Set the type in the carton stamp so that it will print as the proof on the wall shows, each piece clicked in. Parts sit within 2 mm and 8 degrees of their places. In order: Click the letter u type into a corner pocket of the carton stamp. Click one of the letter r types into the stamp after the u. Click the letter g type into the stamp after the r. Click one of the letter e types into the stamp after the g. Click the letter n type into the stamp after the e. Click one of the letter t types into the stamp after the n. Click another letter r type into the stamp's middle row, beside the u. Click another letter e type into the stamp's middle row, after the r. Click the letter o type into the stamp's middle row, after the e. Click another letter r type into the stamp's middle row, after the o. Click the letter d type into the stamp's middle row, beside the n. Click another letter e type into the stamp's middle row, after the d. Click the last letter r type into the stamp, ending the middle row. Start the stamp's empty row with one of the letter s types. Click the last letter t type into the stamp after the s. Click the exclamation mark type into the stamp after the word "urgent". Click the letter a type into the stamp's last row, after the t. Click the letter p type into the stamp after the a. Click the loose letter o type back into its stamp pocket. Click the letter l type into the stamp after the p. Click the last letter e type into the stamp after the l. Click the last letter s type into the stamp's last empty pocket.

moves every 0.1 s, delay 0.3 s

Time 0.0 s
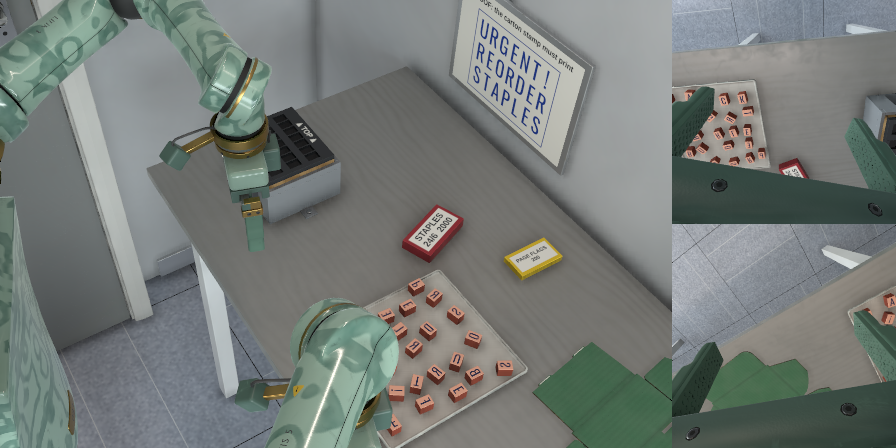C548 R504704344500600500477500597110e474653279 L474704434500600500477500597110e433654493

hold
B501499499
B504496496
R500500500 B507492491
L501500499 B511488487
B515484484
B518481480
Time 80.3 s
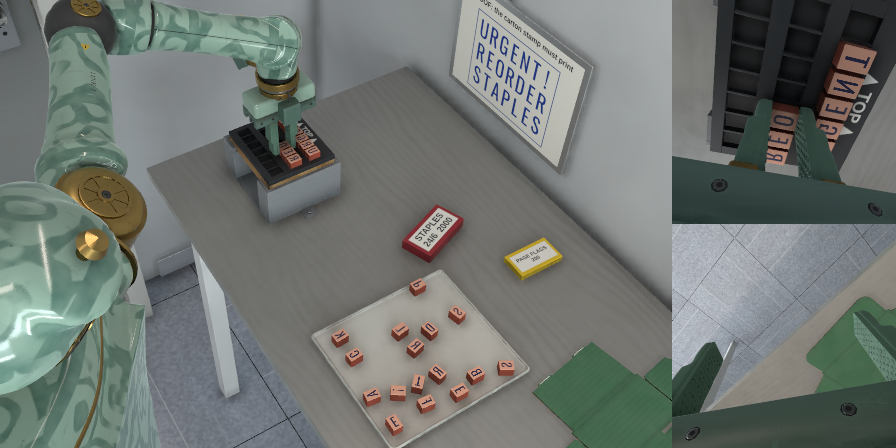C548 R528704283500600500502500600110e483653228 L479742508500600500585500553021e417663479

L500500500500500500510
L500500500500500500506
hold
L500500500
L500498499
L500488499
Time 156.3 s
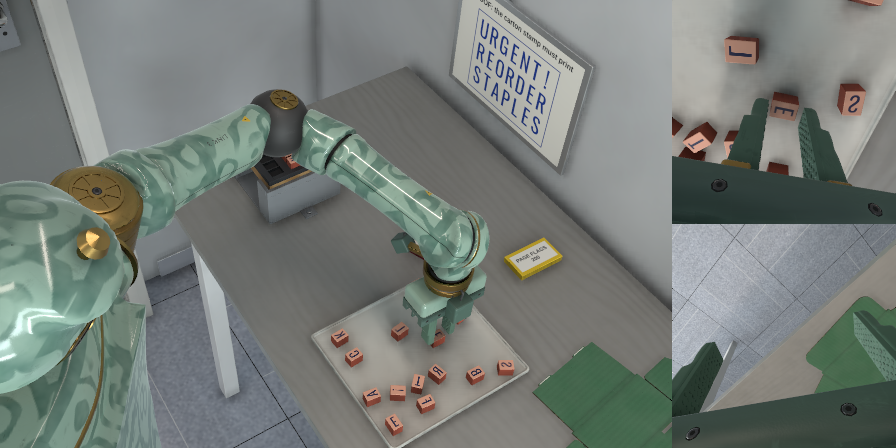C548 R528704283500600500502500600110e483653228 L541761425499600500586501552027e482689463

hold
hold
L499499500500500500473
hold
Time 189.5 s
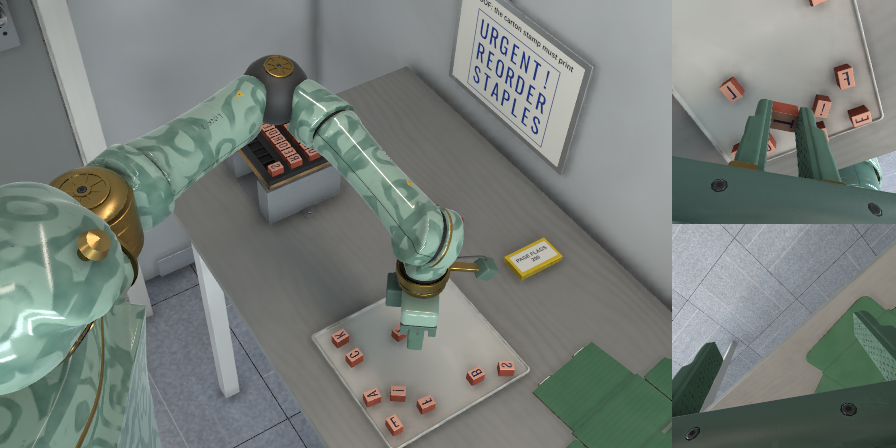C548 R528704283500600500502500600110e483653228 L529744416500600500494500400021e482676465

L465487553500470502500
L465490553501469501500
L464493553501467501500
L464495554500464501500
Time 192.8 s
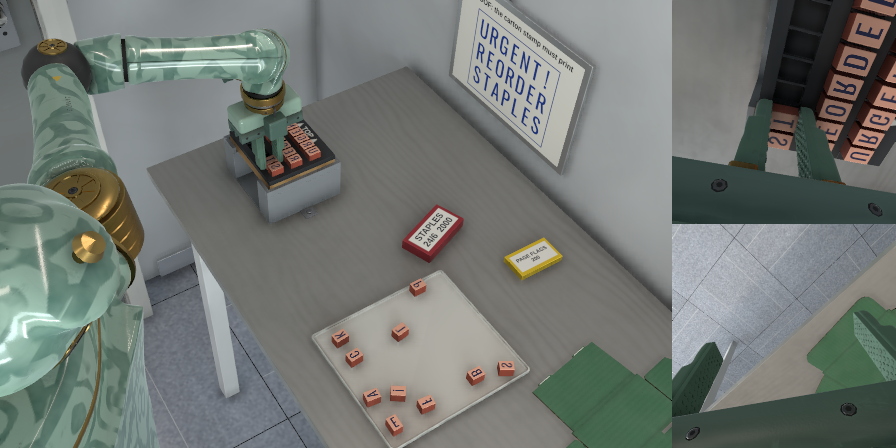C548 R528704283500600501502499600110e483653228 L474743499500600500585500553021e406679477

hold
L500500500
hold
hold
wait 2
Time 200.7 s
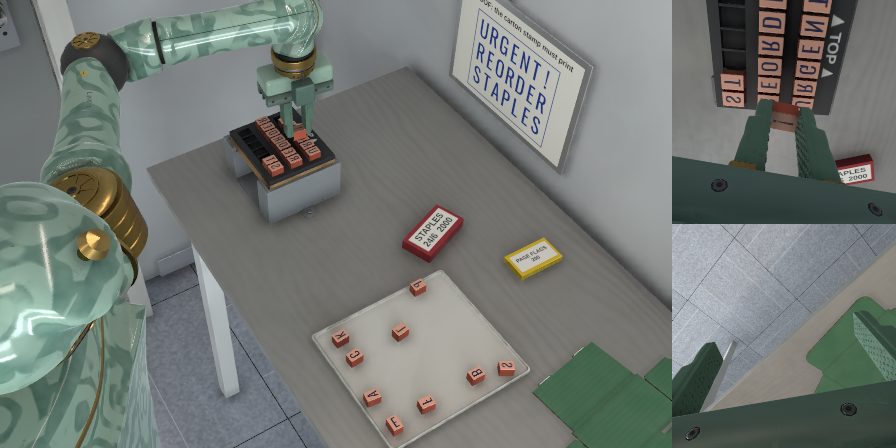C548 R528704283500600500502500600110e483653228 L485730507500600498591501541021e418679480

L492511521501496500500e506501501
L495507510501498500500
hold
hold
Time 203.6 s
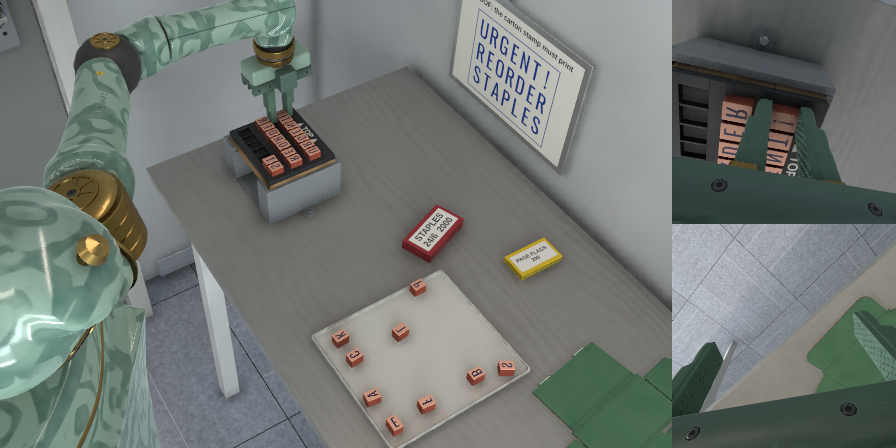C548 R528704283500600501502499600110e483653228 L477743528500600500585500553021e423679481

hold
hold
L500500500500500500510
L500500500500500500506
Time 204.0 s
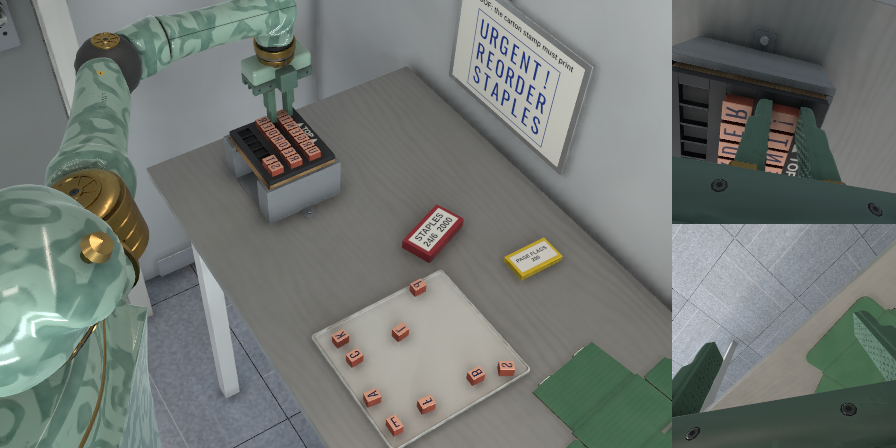C548 R528704283500600500502500600110e483653228 L477743528500600500585500553021e423679481

hold
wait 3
L499498500
L499488500
L501479497500501500500
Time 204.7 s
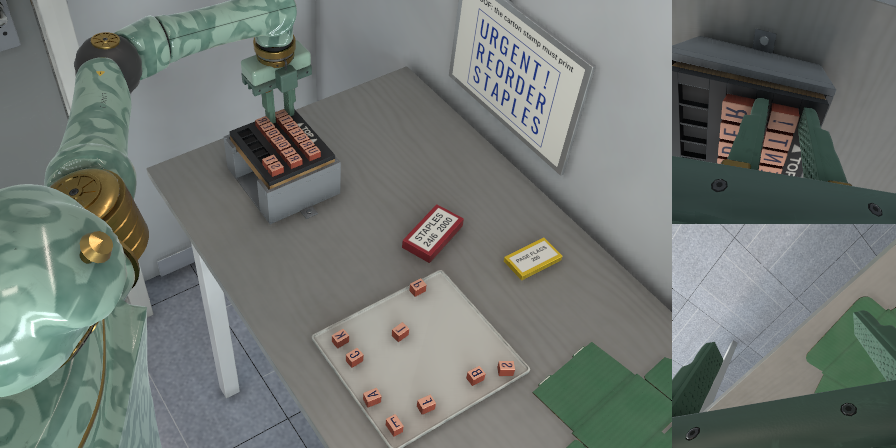C548 R528704283500600500502500600110e483653228 L477743528500600500585500553027e423679481

Re500500499 L508481482500508500500e495502499
L516489465500516500500e492504499
L521495451500524500500e493502499
L523498441500530501500e496501499
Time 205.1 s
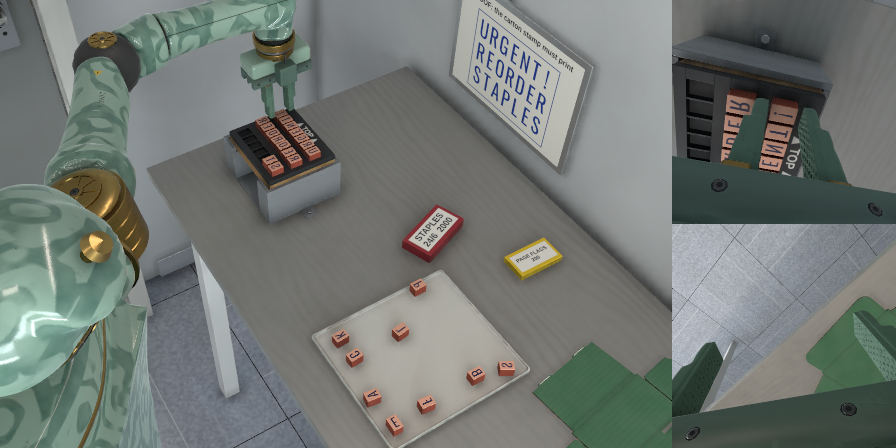C548 R528704283500600500502500600110e483653228 L477737527500600500586500551027e421679481

L524498437500534500500
L523499436499536500500
L522501435499537500500e511499501
L522502435499538500500e517500502
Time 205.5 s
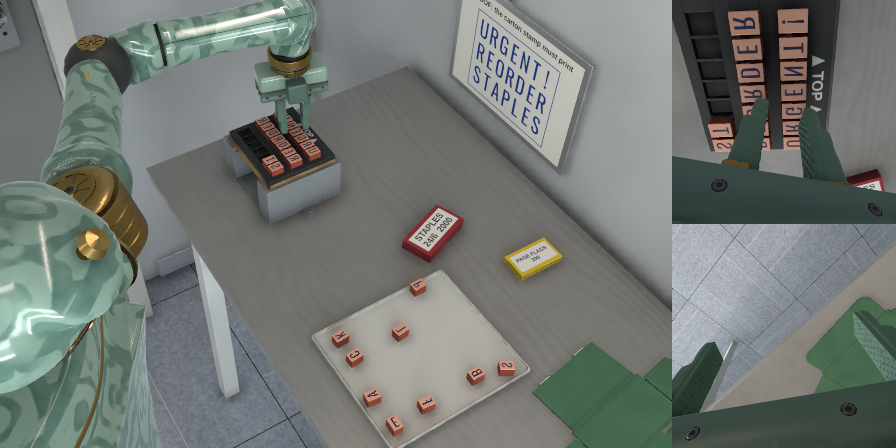C548 R528704283500600500502500600110e483653228 L487735506499600501599500516027e419680480

L521502435499540500500
L519502434499542500500
L518504434499543500500
L517505434499545500500
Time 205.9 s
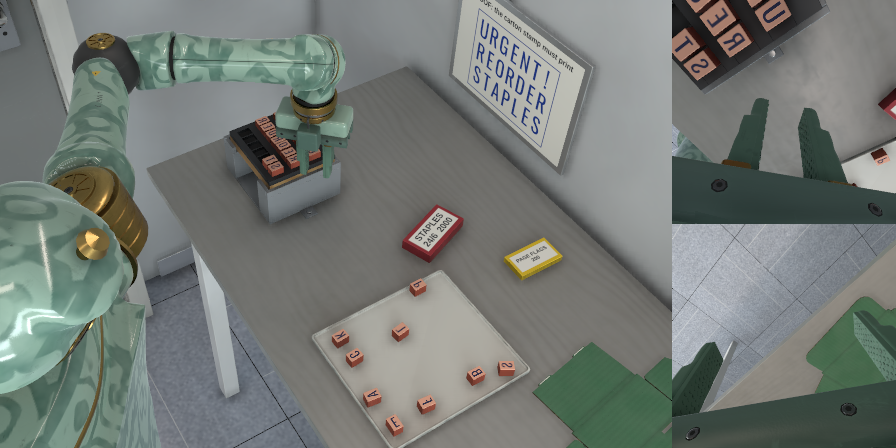C548 R528704283500600500502500600110e483653228 L495736482500600501595501470027e423679481

L517506434499547500500
L516507434499548500500
L515509434499549500500e555490489
L513511434499551500500e558490483
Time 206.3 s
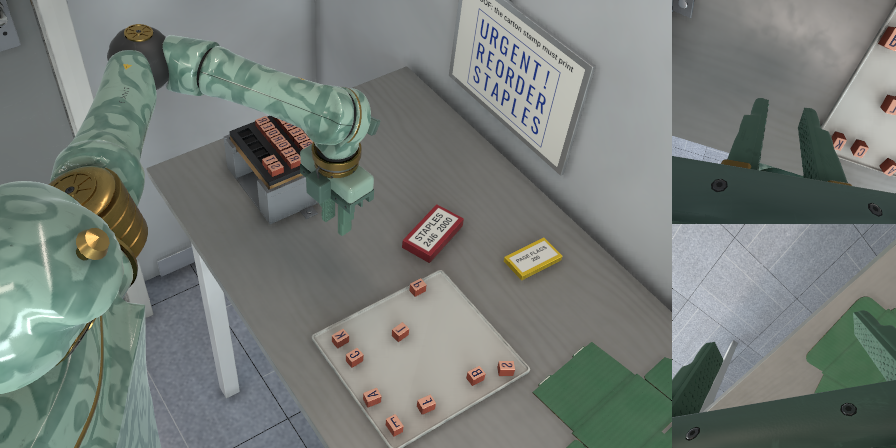C548 R528704283500600500502500600110e483653228 L503737455500600501559501419027e437676482

L513513434499553500500
L511516436498554500500
L508520443498554500500
L506523453499553499500
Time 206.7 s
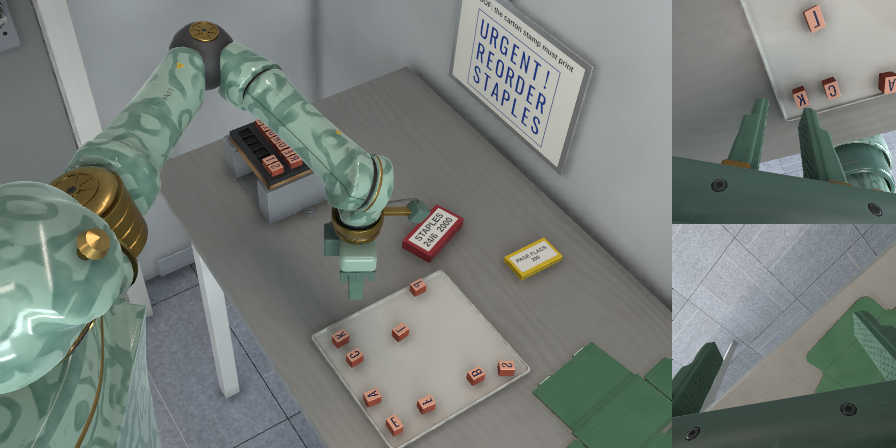C548 R528704283500600500502500600110e483653228 L510741428500600501492501400027e460672477

L503523469499544499500
L501520483498532499500
L500512493498517500500
hold
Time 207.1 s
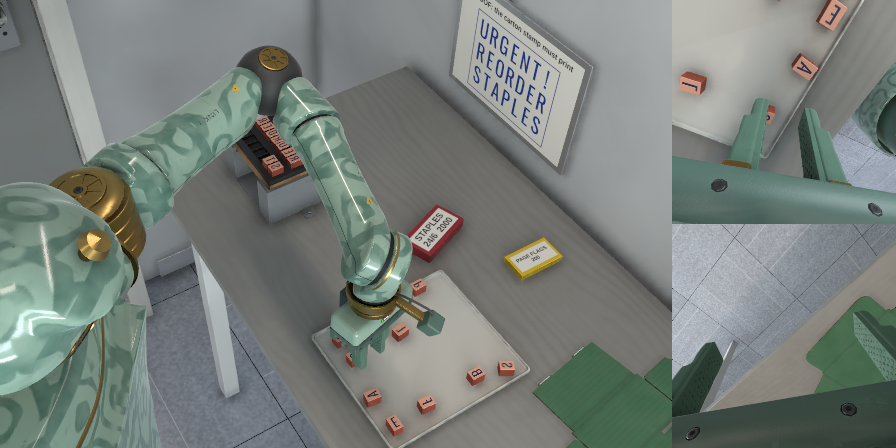C548 R528704283500600500502500600110e483654228 L514749404499600501424500435027e482674465

hold
L500500500500500499500
hold
hold
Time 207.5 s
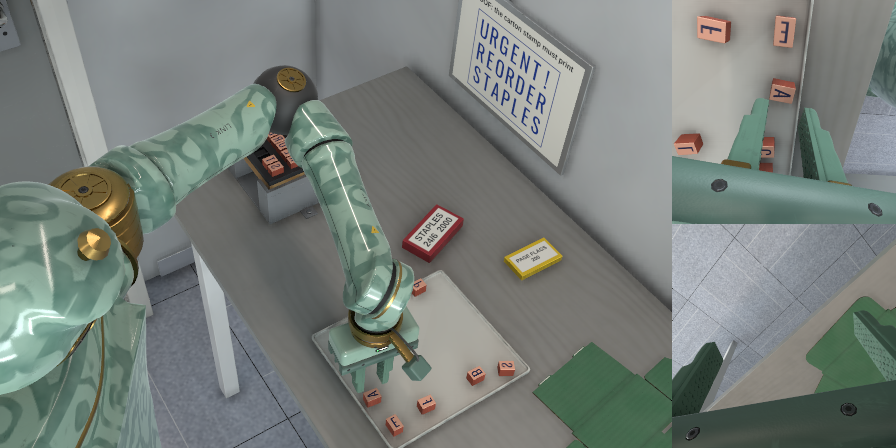C548 R528704283500600500502500600110e483654228 L515754400499600500408499461027e485678462

L502509497e505502495
L504519495500499500500e508506492
L503520497
L501514499
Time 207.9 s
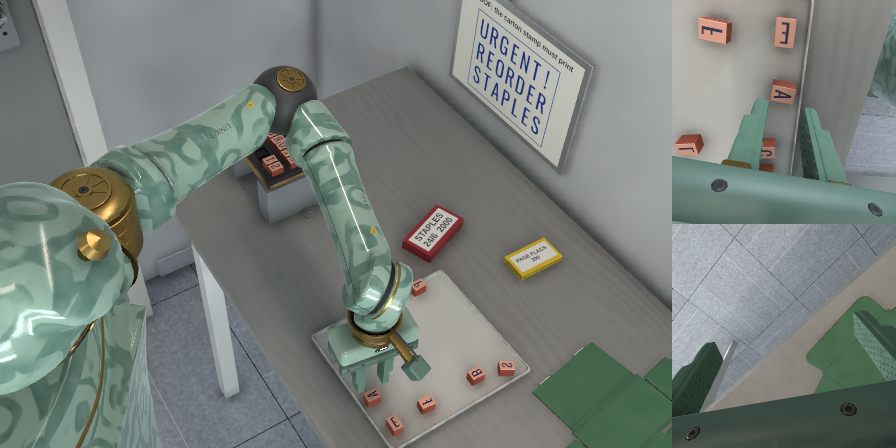C548 R528704283500600500502500600110e483654228 L515754400500600500408500461027e485678462

L499509500
L499506500
hold
hold
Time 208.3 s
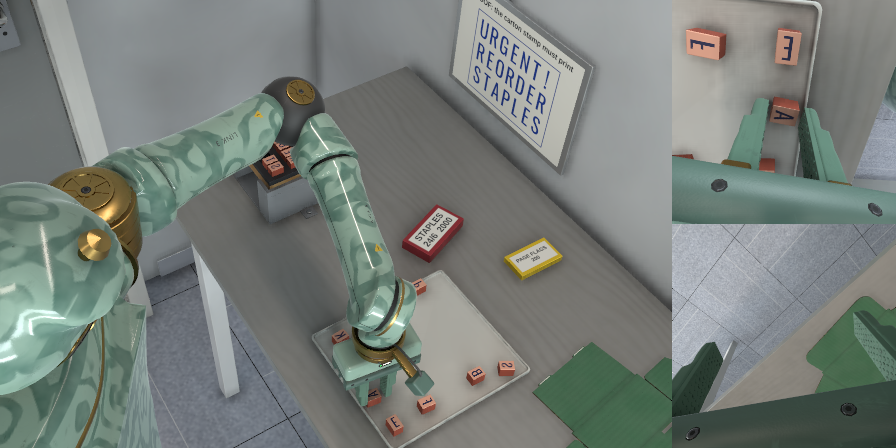C548 R528704283500600500502500600110e483653228 L516762399500600500408500460027e487681460

L500499500500500500473
hold
hold
hold
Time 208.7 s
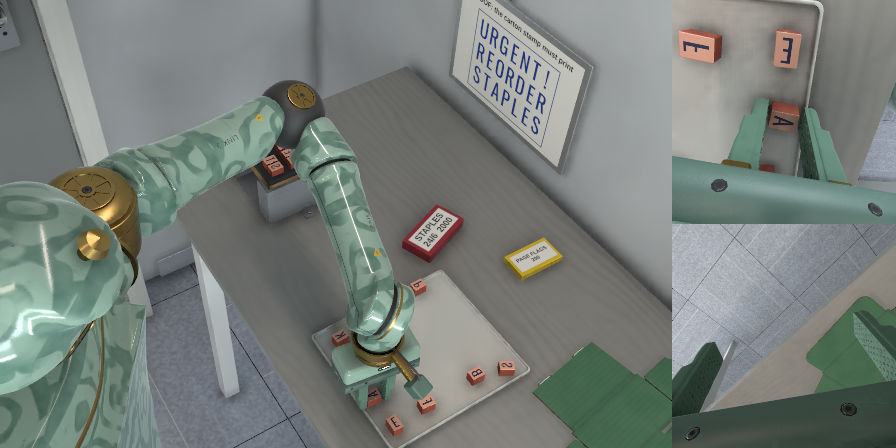C548 R528704283500600500502500600110e483653228 L516764399500600500408500460027e487682460

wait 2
L499487500
L499473502500498500500
L499463509500489500500
L498460518500477501500
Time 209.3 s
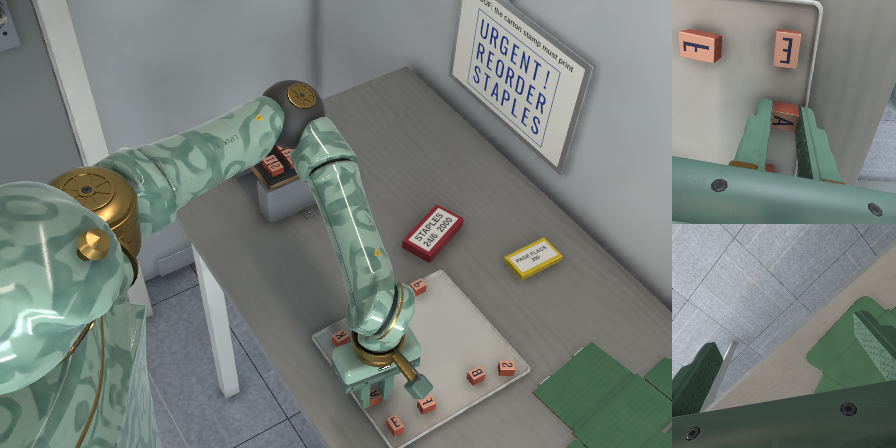C548 R528704283500600500502500600110e483653228 L516763399500600500408500460021e487682460

L495461534500465501500
L492464549501456501500
L488471559501451501500
L485477562500450501500
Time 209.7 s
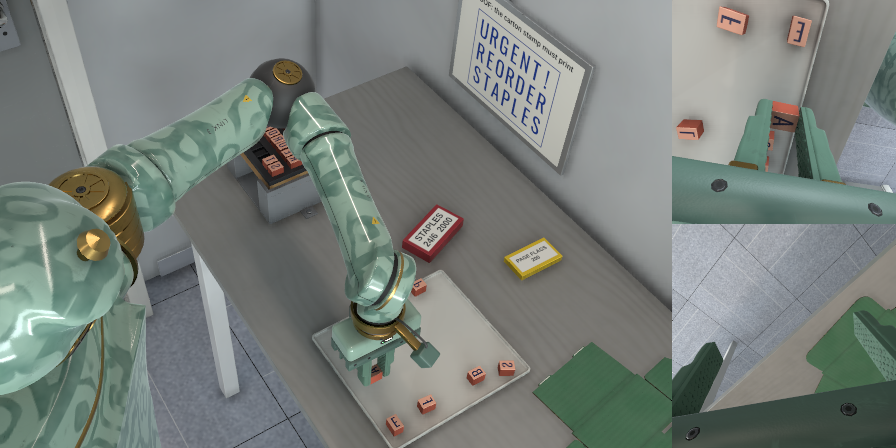C548 R528704283500600500502500600110e483653228 L516749402500600499416500445021e483675464

L483482563500450501500
L480486563501450501500
L478490563501450502500
L476492563501450502500
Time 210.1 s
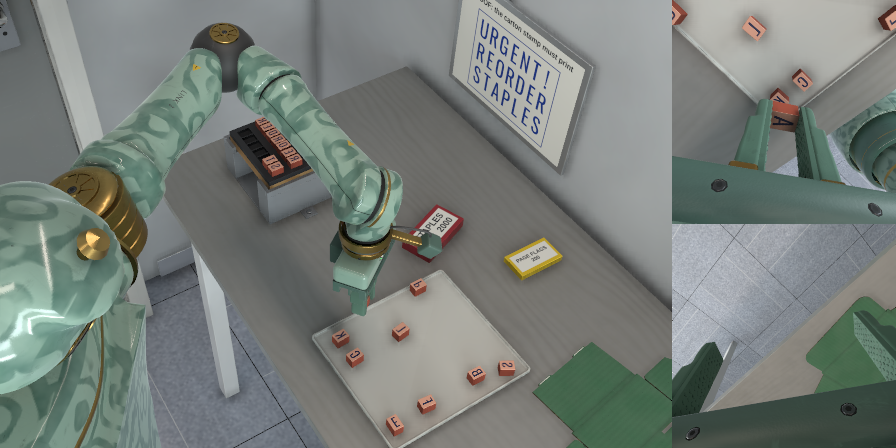C548 R528704283500600500502500600110e483654228 L512737425501600499469499405021e461671477

L473494563501451501500e449516500
L471496563501451501500e452516498
L469499561500450501500e458514495
L468501560500450501500
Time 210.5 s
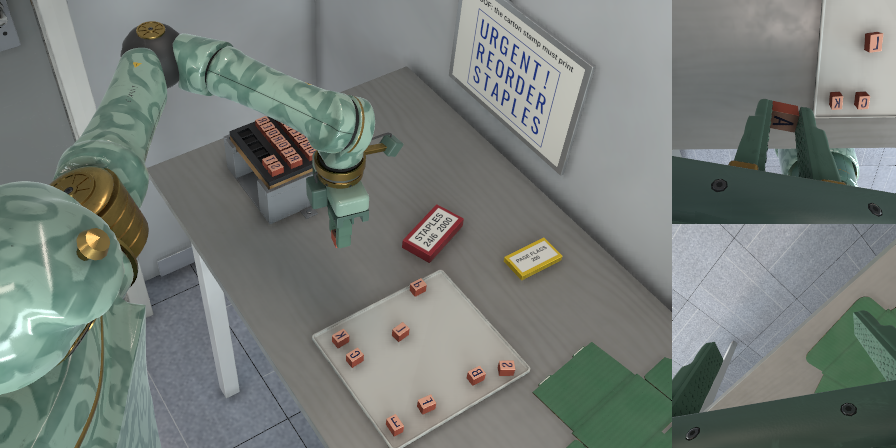C548 R528704283500600500502500600110e483654228 L503732451500600499540499409021e437676482

L465503559501450501500
L464505557501450501500e470504492
L465507551501450501500e475503492
L468509543500452501500e479501493
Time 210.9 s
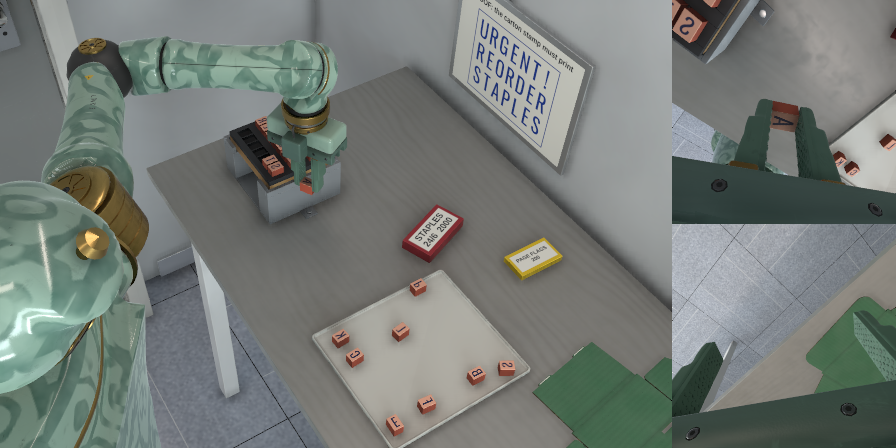C548 R528704283500600500502500600110e483653228 L488731480500600499594499466021e414682479

L475511530500461501500e486500495
L484511519501472501500e492500497
L492507509501485501500
hold
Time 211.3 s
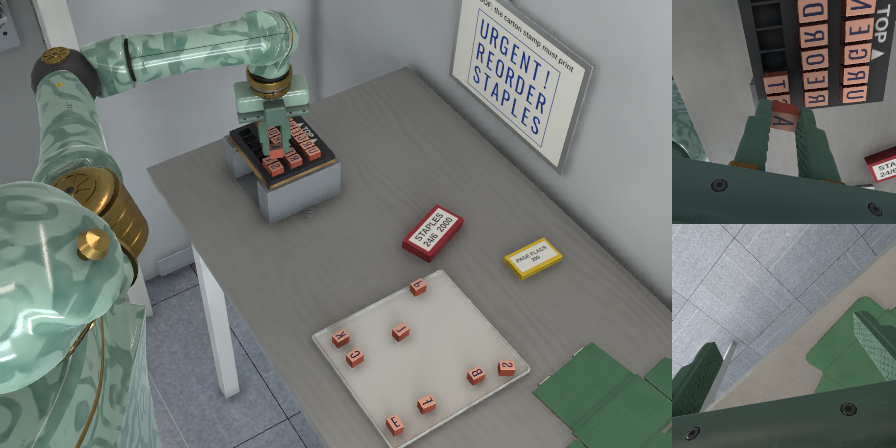C548 R528704283500600500502500600110e483653228 L476733498500600499596500528021e407682477

L499500500500499500500
hold
L500501500
L500506500
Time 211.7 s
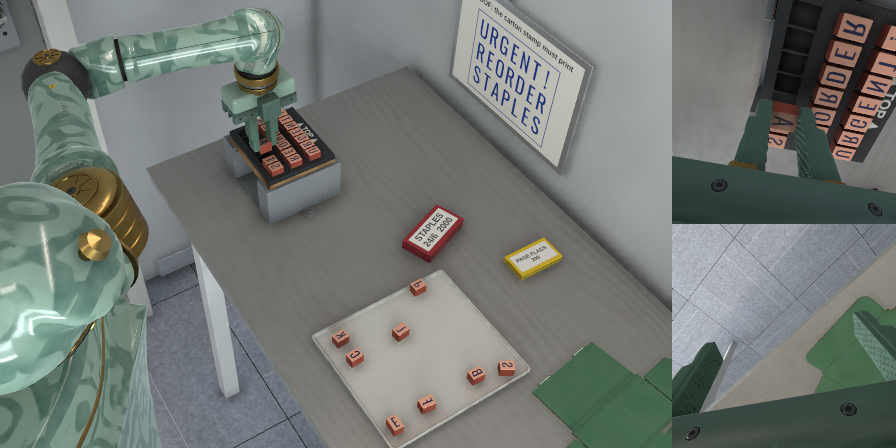C548 R528704283500600500502500600110e483654228 L471737503499600500585501552021e404682476

L500510499
L499511500
L499509500
L500505500
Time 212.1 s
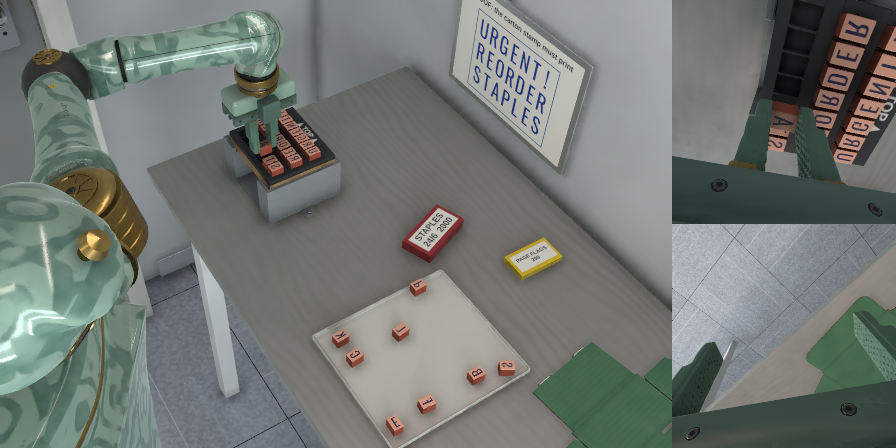C548 R528704283500600500502500600110e483654228 L471738503499600499585501552021e404683476

hold
hold
hold
L499506500
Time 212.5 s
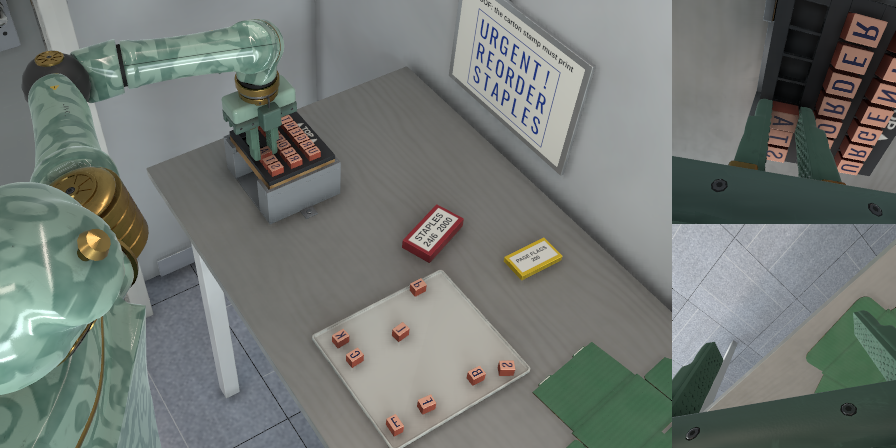C548 R528704283500600500502500600110e483654228 L471742503500600500585501552021e404683476

L499512500
L500509500
hold
L499504500
L499501500e499503500
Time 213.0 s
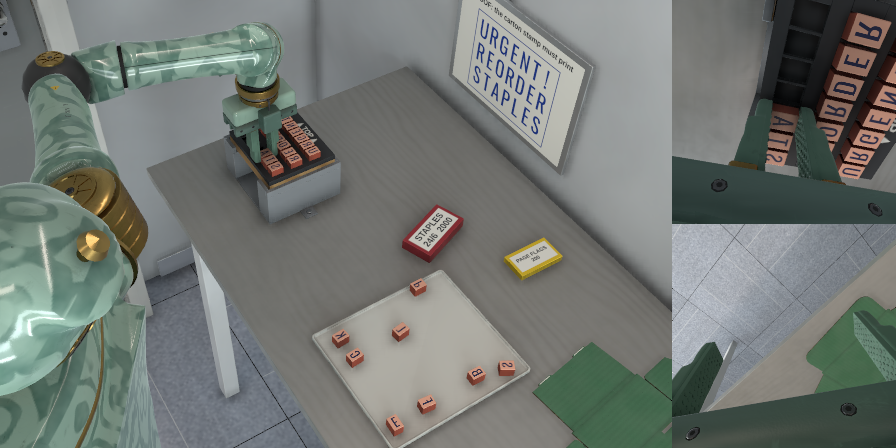C548 R528704283500600500502500600110e483654228 L471743503500600500585500552021e405684476

L499500500e499503498
hold
hold
hold
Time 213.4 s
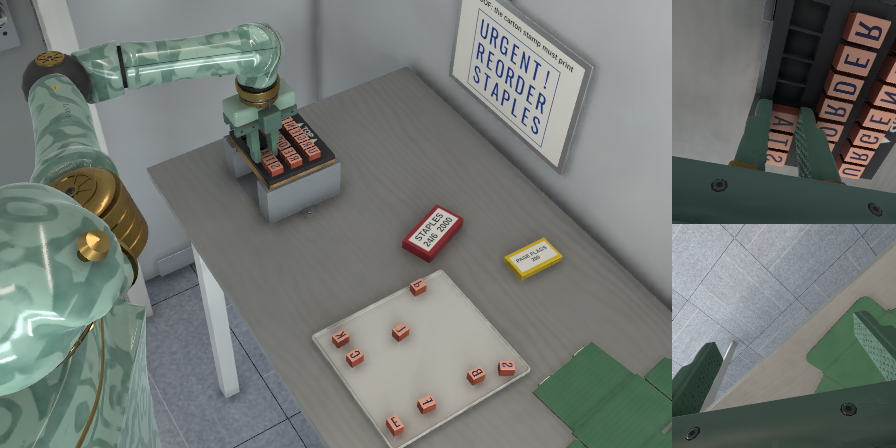C548 R528705283500600500502500600110e483654228 L471743503500600500585500552021e404684476

L499500500500500500510
L499500500500500500506
hold
hold
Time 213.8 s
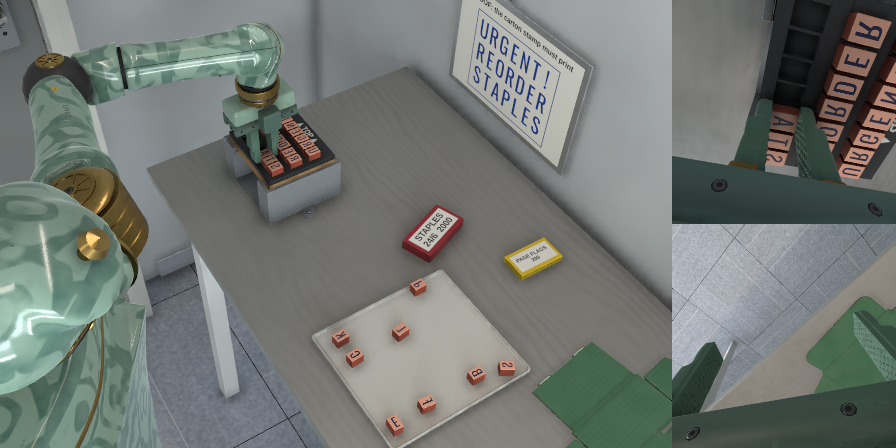C548 R528704283500600500502500600110e483653228 L471743503500600500585500552021e404684476

L500498500
L500488500
L502479498
L514481488
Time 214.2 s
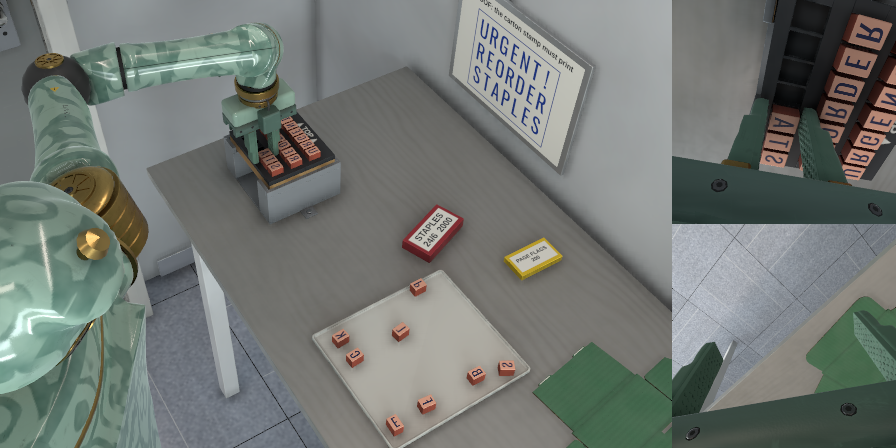C548 R528704283500600500502500600110e483653228 L471743503500600500585500552027e404684476

L527488476e517493507
L539495467e529496510
L545498461
L547500459499500500500
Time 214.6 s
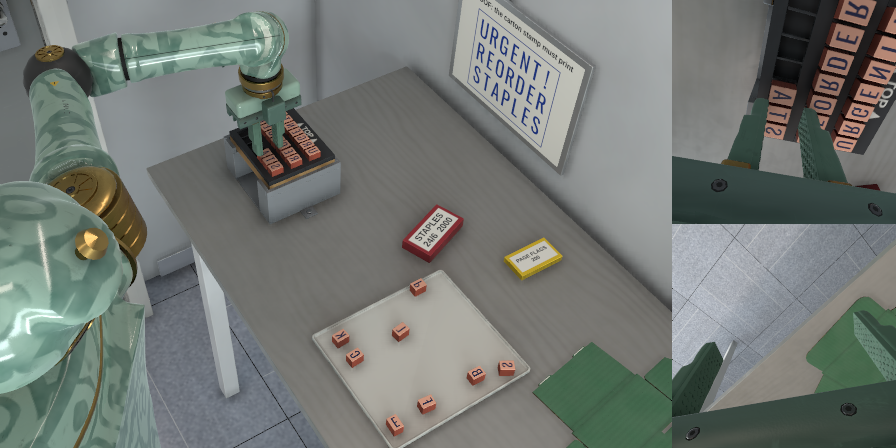C548 R528704283500600500502500600110e483653228 L475736500500600500585500552027e405681476

L547501459
L548503459
L548505459
L548508459
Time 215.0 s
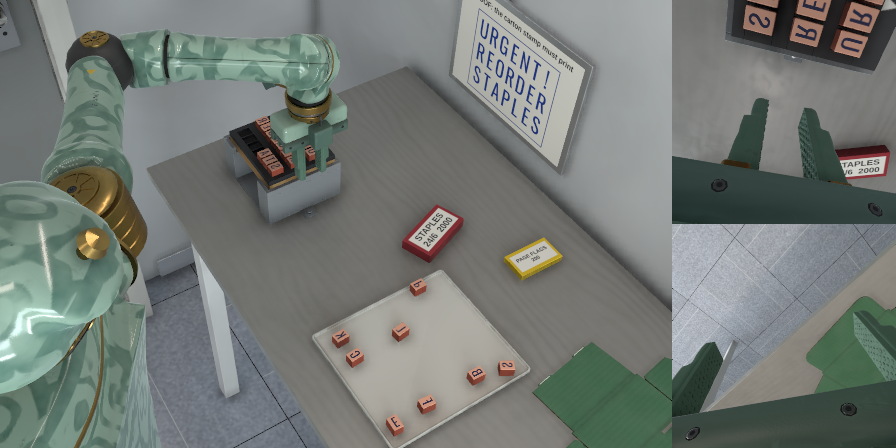C548 R528704283500600500502500600110e483653228 L497736481499600500585501553027e425677481

L547511459
L546515461
L544519463e555497484
L539523467
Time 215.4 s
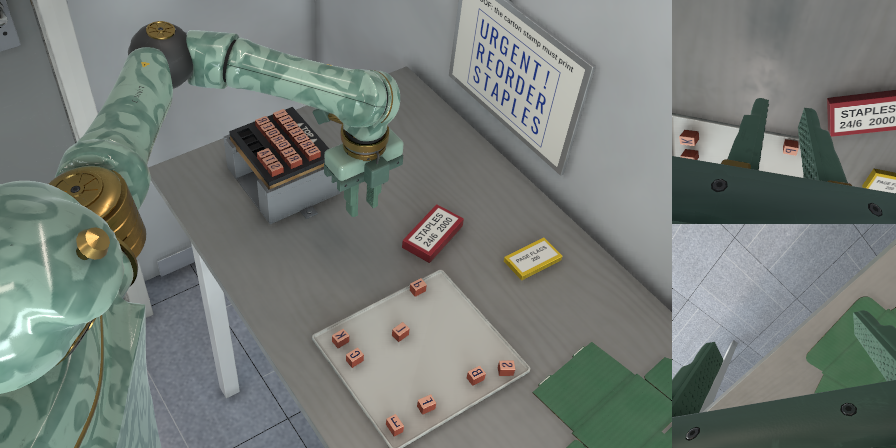C548 R528704283500600500502500600110e483653228 L515738466499600500585501552027e442675481

L531526474500500499500
L518525485
L509520493
L503511499
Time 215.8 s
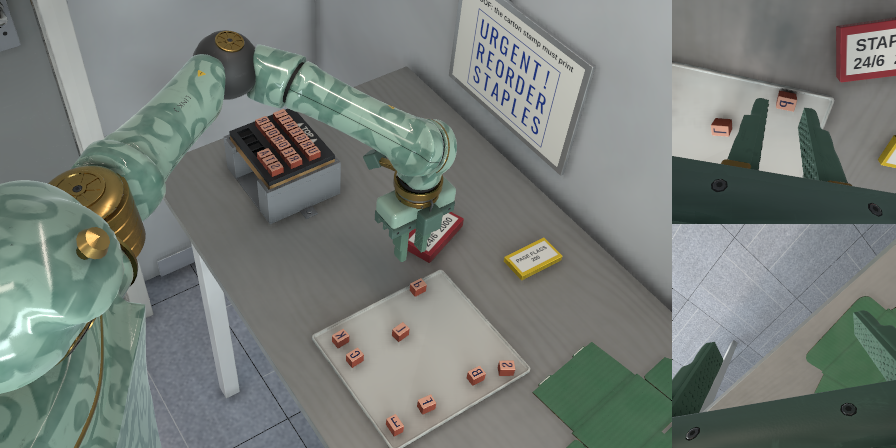C548 R528704283500600500502500600110e483653228 L533747451499600500585501552027e465674475

hold
hold
hold
hold
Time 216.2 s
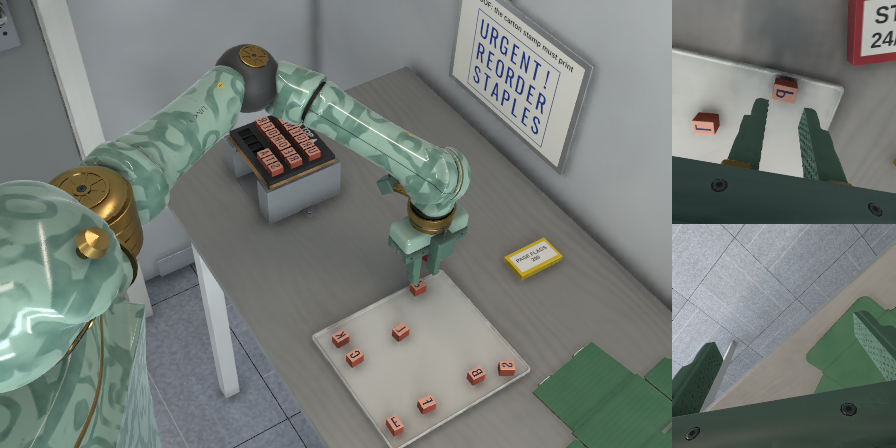C548 R528704283500600500502500600110e483653228 L536755448499600500585501552027e472676472

hold
L498510501
L497519502
L498520502
L499514501
L499509500
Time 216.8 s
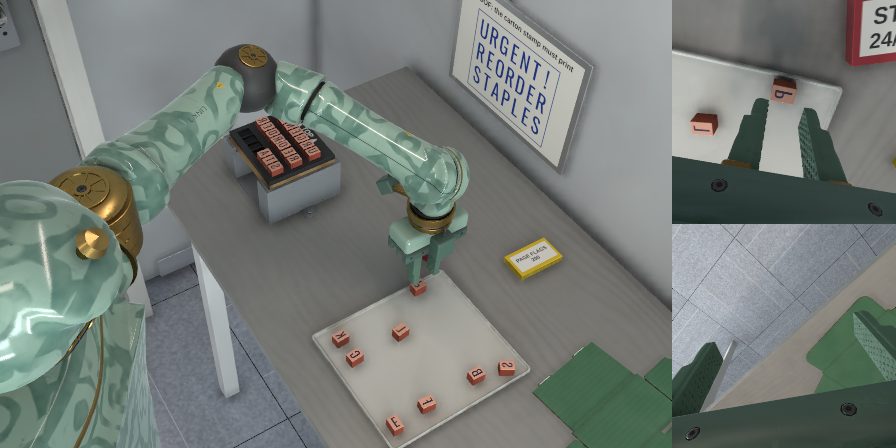C548 R528704283500600500502500600110e483653228 L536756449500600500585500552027e472677472

L500505500
L500502500
hold
hold
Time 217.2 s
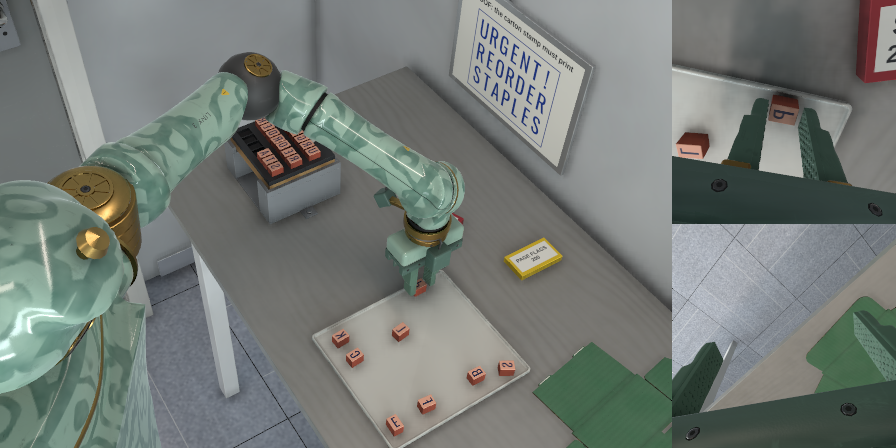C548 R528704283500600500502500600110e483653228 L535763449500600500585500552027e473680471

L499500500500500500473
hold
L500499500
L500499500
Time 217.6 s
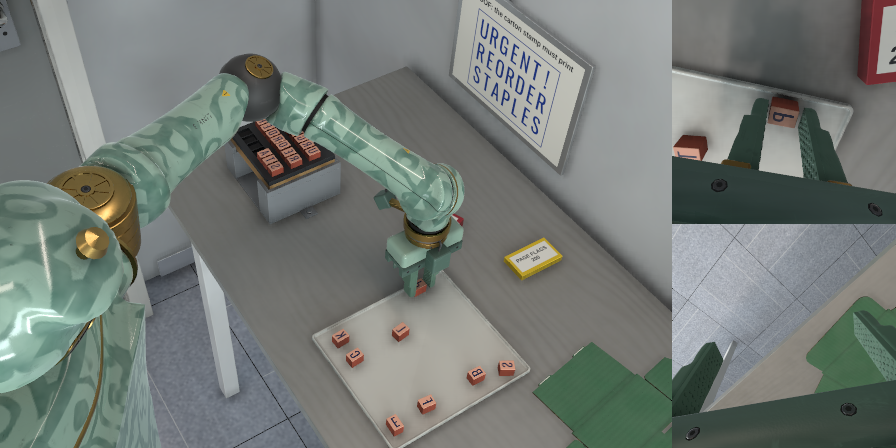C548 R528704283500600500502500600110e483653228 L536763449500600500585500552027e473680471

hold
hold
L500486500
L499473501500498500500
L494466505500488500500
